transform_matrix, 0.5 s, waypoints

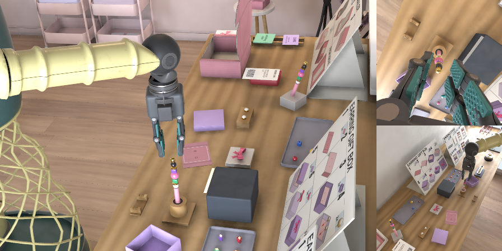R 755 -313 208, 0 0 -100, 98 19 0, 31. Camera 1055 -1343 945, -20 82 -54, 98 19 -8
matrix: -0.194 0.981 -0.003 0.755 0.981 0.194 -0.003 -0.313 -0.002 -0.003 -1.000 0.208; gripper: 0.031

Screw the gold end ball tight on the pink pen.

matrix: -0.195 0.981 -0.002 0.756 0.981 0.195 -0.006 -0.313 -0.006 -0.003 -1.000 0.184; gripper: 0.026
